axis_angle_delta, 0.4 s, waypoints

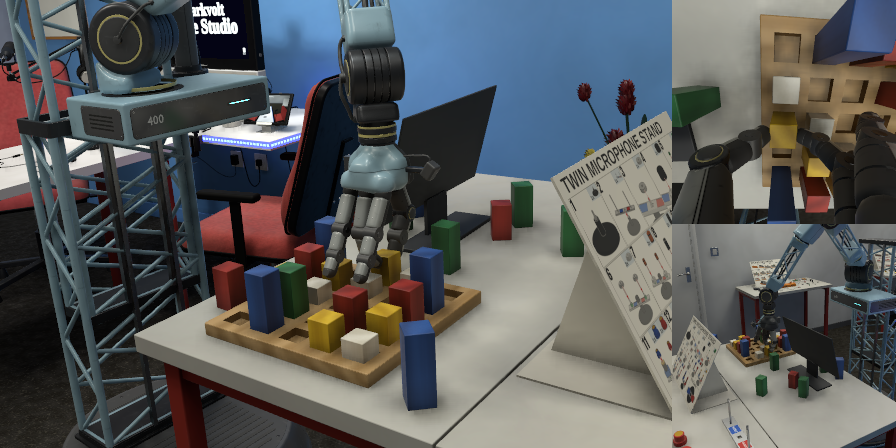R 647 21 872, 3 -3 -100, 8 -100 3, 29, tips 0 -29 175, 30 104 173, 0 24 178, -30 102 174. Camera 1394 -862 1302, -66 68 -31, 73 67 -7

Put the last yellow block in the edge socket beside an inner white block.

position: 0.2 -0.1 -0.2; rotation: 0.70 0.72 0.03 2.1; gripper: 1.5; thumb: 0.0 2.1 -0.8; index: 0.0 0.4 -0.2; middle: 0.0 -3.4 -1.5; ring: 0.0 0.7 -0.5
